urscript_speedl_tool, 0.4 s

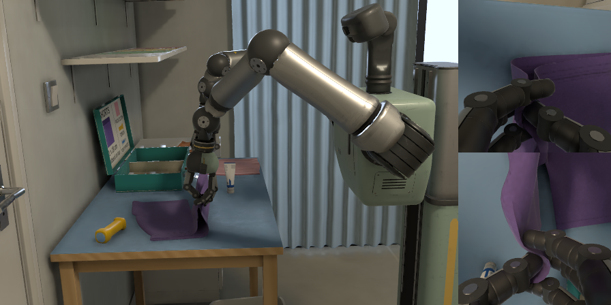R -95 397 1572, -11 99 0, -99 -11 -6, 0, tips 0 -2 141, 23 -1 142, 0 14 147, -23 -7 140. L -99 461 1312, -12 99 0, -99 -12 0, 0, tips 0 -1 139, 23 8 139, 0 -15 149, -23 1 143. Base. Camera 1352, -1 24 97, 100 3 0

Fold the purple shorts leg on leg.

speedl(in_tool([-0.001, 0.085, -0.007, -0.04, -0.01, -0.03]), a=5) # right
rq_move(255) # right
set_thumb([0.000, 0.000, 0.000]) # right
set_index([0.000, 0.000, 0.000]) # right
set_middle([0.000, 0.000, 0.000]) # right
set_ring([0.000, 0.000, 0.000]) # right
speedl(in_tool([0.003, 0.048, -0.007, -0.05, -0.01, -0.05]), a=5) # left
rq_move(255) # left
set_thumb([0.000, 0.000, 0.000]) # left
set_index([0.000, 0.000, 0.000]) # left
set_middle([0.000, 0.000, 0.000]) # left
set_ring([0.000, 0.000, 0.000]) # left
set_base([0.000, 0.000, 0.000])
